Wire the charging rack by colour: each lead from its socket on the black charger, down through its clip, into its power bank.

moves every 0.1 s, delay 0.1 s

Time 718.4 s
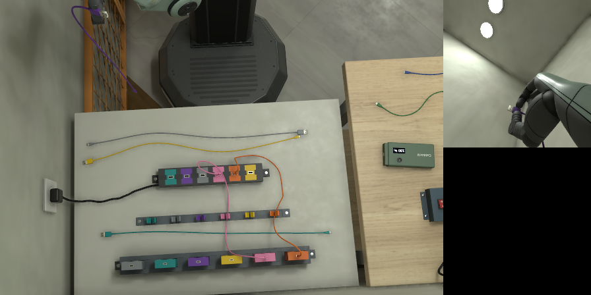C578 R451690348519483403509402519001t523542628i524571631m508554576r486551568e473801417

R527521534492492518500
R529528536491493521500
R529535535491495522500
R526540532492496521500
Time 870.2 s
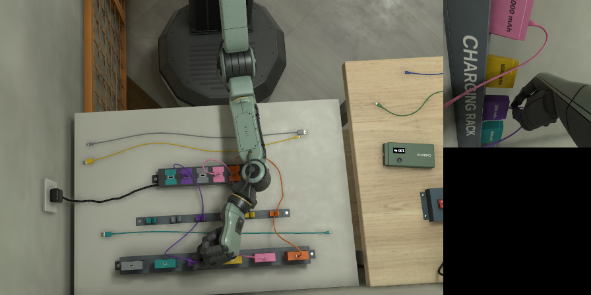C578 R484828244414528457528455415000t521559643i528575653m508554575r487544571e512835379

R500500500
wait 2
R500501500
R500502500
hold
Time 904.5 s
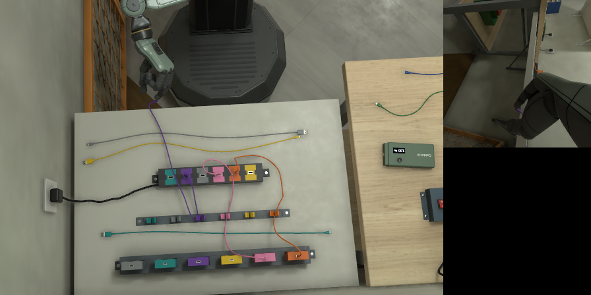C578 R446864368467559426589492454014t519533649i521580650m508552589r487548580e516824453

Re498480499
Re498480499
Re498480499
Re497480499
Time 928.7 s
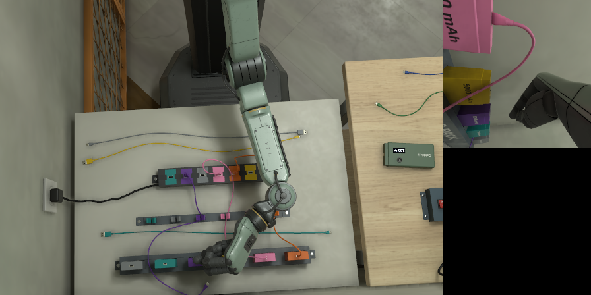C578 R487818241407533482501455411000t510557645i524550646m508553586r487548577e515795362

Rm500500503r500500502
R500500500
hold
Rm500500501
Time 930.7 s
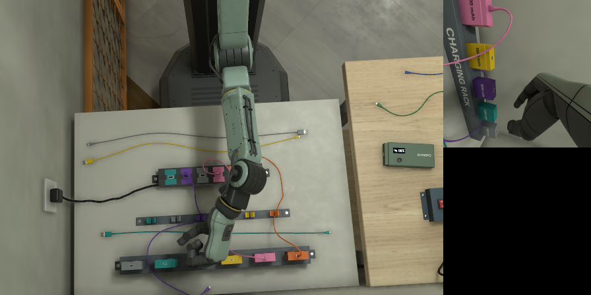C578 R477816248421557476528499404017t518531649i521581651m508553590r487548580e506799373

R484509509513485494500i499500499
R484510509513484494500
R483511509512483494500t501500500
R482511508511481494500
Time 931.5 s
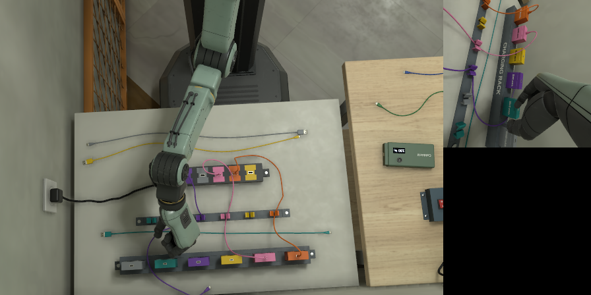C578 R461828255456581460581516443016t519531649i521581650m508553590r487548580e494797369

R477520502506475490500
R478519502504475490500
R481516502503478491500
R484514503502481492500
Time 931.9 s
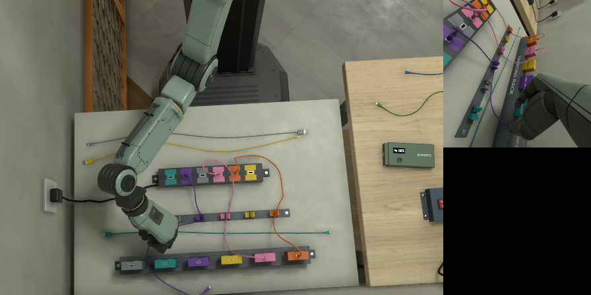C578 R453837256484587454597506476016t519531649i521581650m508553590r487548580e480790358

R488510503501486493500
R492506502501491495500
R496503501501495498500
hold
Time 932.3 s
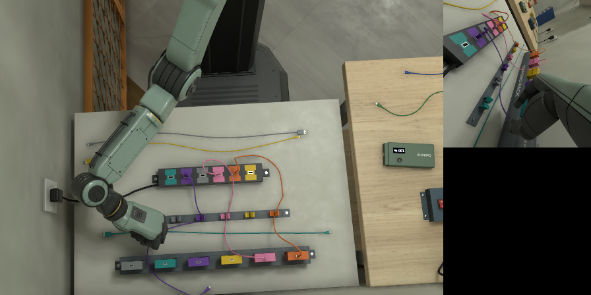C578 R451839256495588453599499489016t519531649i521581650m508553590r487548580e472785352

hold
R501502499
R500506497500501500500
R500510494500502500500
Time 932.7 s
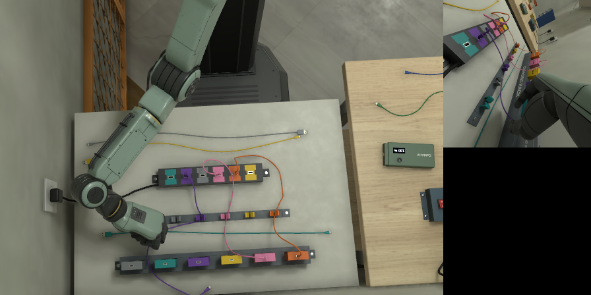C578 R451840256495588453599500488016t519531649i521581650m508553590r487548580e472785352

R500513492500502501500
R501515491500502501500
R501514491
R500512493500501500500
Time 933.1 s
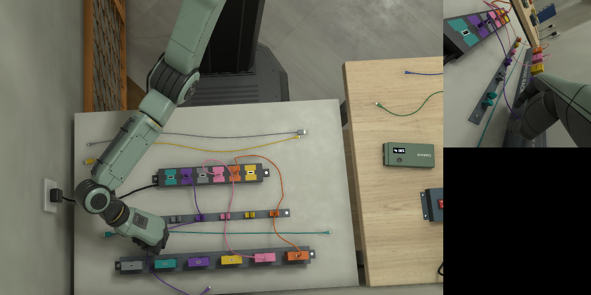C578 R451847252493588454599500485016t519531649i521581650m508553590r487548580e472783349

R499509495
R499506497
R499503498
hold
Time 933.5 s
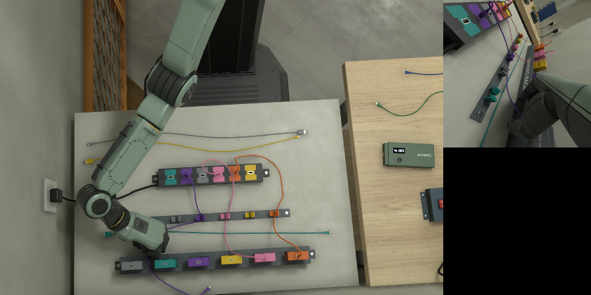C578 R451850250493588454599500485016t519531649i521581650m508553590r487548580e471781347

hold
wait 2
Rt500503500i500498500
Rt500505500i500496500
hold
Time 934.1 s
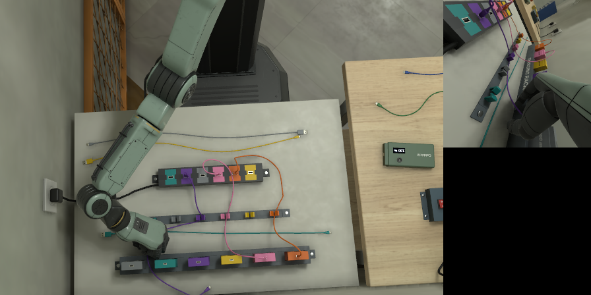C578 R451850250493588454599500485012t519535649i521579650m508553590r487548580e471781347

Rt500504500i500496500
Rt500504500i500496500
Ri500496500
Rt500504500i500496500
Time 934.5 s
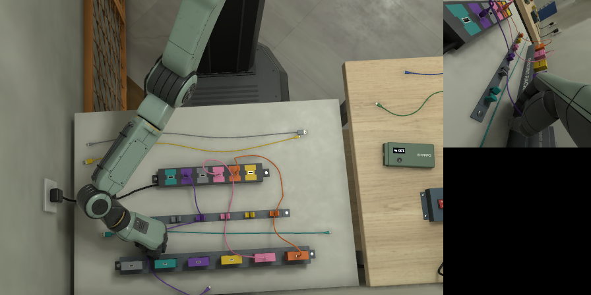C578 R451850250493588454599500485006t520539649i521575650m508553590r487548580e471781347

Rt500504500i501496500
Rt500504500i501496500
Rt500504500i501496500
Rt500504500i500496500
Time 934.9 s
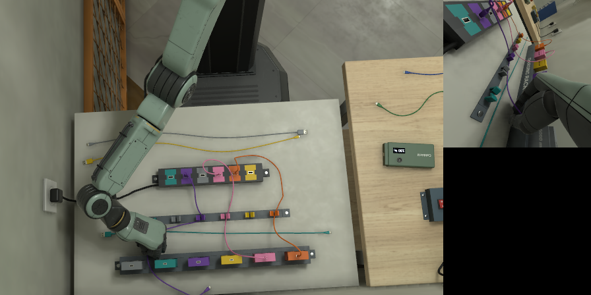C578 R451850250493588454599500485000t520543649i522570650m508553590r487548580e471781347

Rt500504500i500496500
Rt500504500i500496500
Rt500504500i501496500
Ri500496500
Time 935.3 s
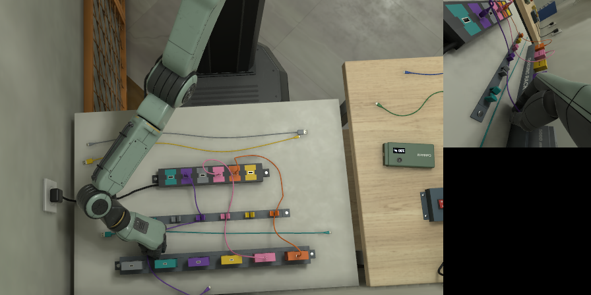C578 R451850250493588454599500485000t520548649i522565650m508553590r487548580e471781347

Rt500504499i501496499m500500499r500500499
Rt500508497i501491497m500500496r500500497
Ri501492497r500500496
Rt500504499i500496499m500500496
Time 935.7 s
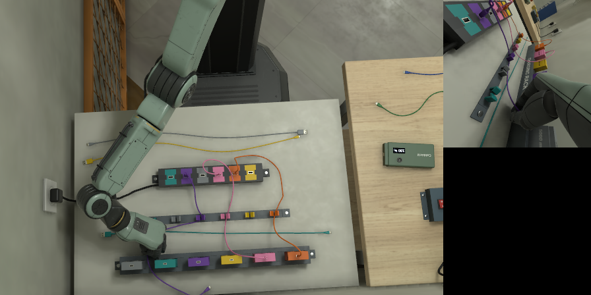C578 R451850250493588454599500485000t520549648i522563650m508553586r487548577e471781347

Rm500500496r500500497
Rt500503499i500497499m500500496r500501497
hold
Ri501497499m500500499
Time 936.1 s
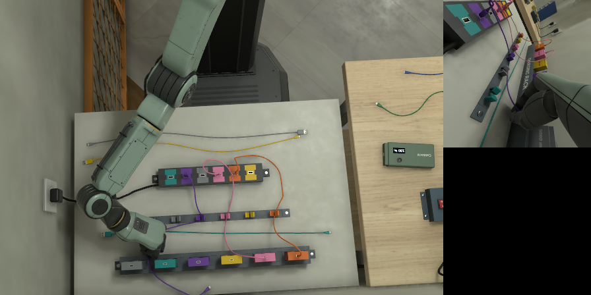C578 R451850250493588454599500485000t519549648i523564650m508553582r486549573e471781347

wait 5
R501497500500501500500
R501493501
R501488502500501500500t500503499
R501483503500502500500t501507498i501493498
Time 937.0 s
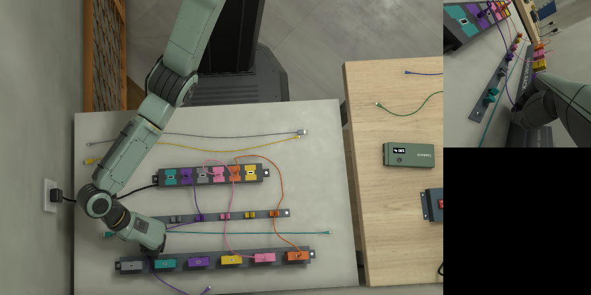C578 R451847251492588454599500484000t519549648i523564650m508553582r486549573e472783348

R501481503500502500500t501511496i502489496m500500498r500501498
R501479503499503500500m500500497r500501497
R502477503499505500500t501511497i501489496m500500496r500501497
R503477503500507500500r500501497
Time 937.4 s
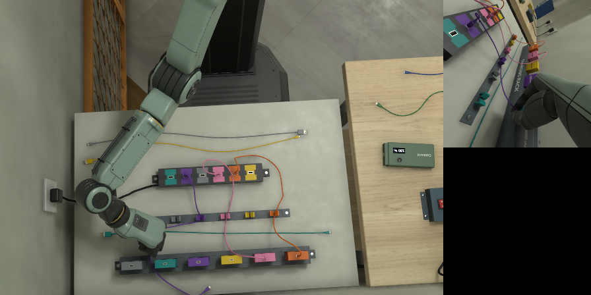C578 R451839252490588454598500479000t519550648i523563650m508553580r486550571e474786352

R504475501499509500500m500501497
R505474501499510500500r500501498
R505473501498511500500t502511496
R506473501498512500500
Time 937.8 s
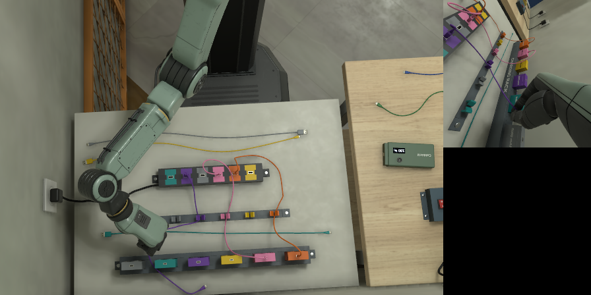C578 R453826253482587454593500463000t519550648i522563650m508554576r486552568e478789357

R506473501499512500500
R505472499499512501500
R505472498498512501500
R506472498498513501500
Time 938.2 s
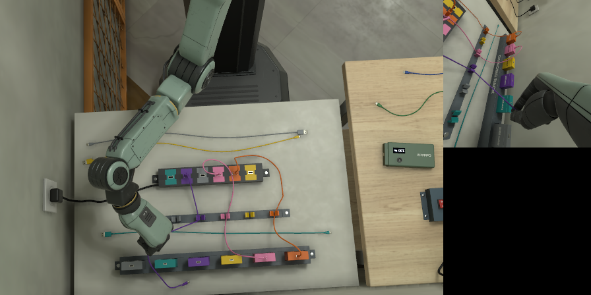C578 R455815253474586457586500449000t519551648i522564650m508554576r486552568e483792360

R506472498499513501500
R506472498499512500500
R505473498499512500500
R504475498499511501500
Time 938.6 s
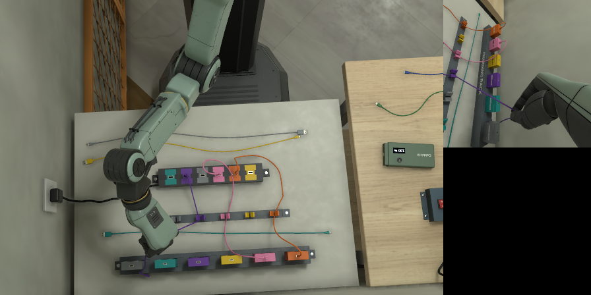C578 R458802252465585462572499431000t519550648i522564650m508554576r486552568e486792359

R503481498499508501500
R502486499500505501500
hold
R499496499499501500500
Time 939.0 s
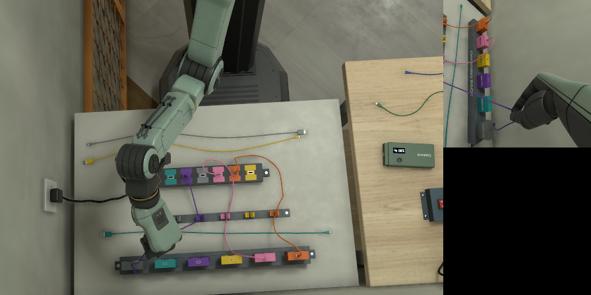C578 R459797252460585465566500425000t520550648i522564650m508554576r486552568e487792358

hold
hold
hold
hold
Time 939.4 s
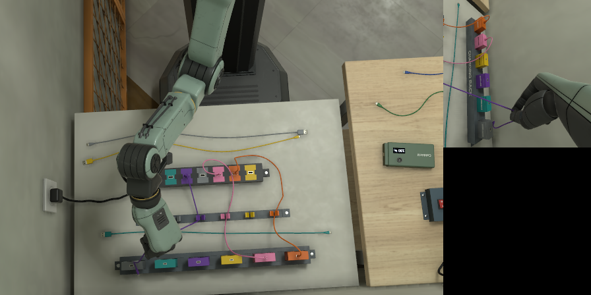C578 R459797252460585465566499424000t520550648i522564650m508554576r486552568e487792358

hold
hold
hold
hold
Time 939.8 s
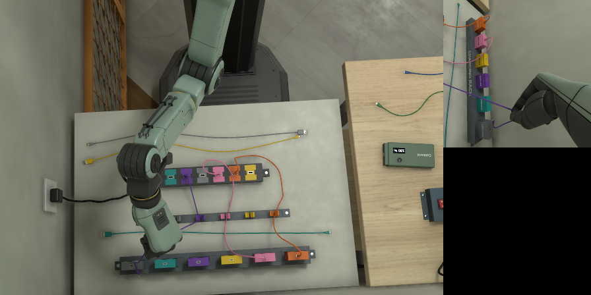C578 R459797252460585465566499424000t520550648i522564650m508554576r486552568e487792358

hold
R499499500
R500500501500500501500
R501502501498500504500
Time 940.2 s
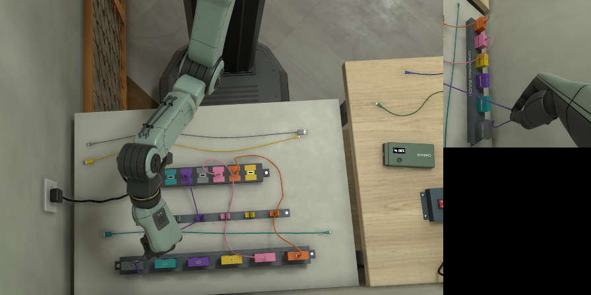C578 R459797252460585465565499424000t520550648i522564650m508554576r486552568e488792358

R503504502494501507500
R504505503491503511500
R504505503489505515500
R504504502488505517500
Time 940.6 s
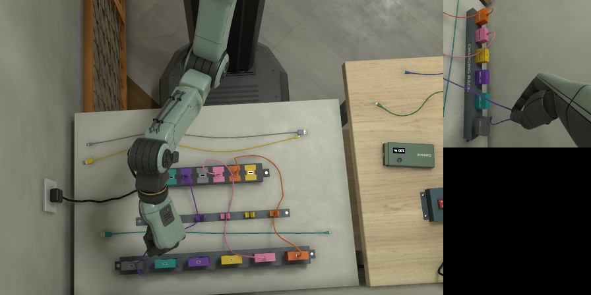C578 R459798253445572458562501421000t520550648i522564650m508554576r486552568e494797368

R504504502487505518500
R503504502487505517500
R503504502488504515500
R503503501491503512500
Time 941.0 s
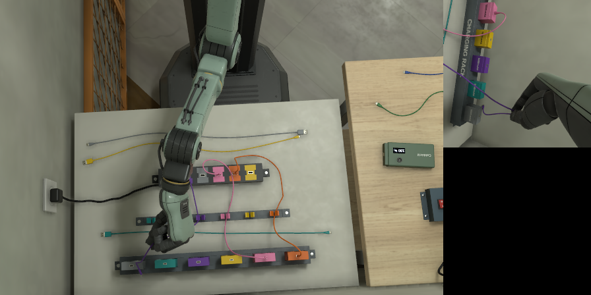C578 R460798253428550452556500417000t520550648i522564650m508554576r486552568e501801382

R502502501494502508500
R501502500497501504500
hold
hold
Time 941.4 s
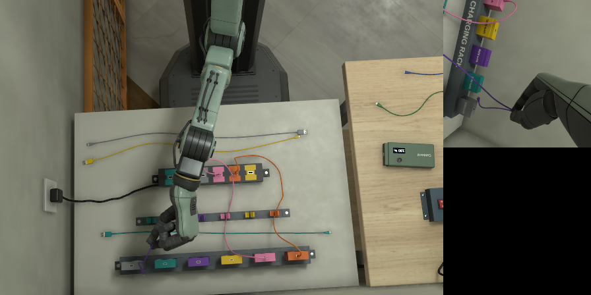C578 R460798253422539450554500416000t520550648i522564650m508554576r486552568e503801385

hold
hold
R499498500t501510497i502489496
R498496499t501508498i502490497
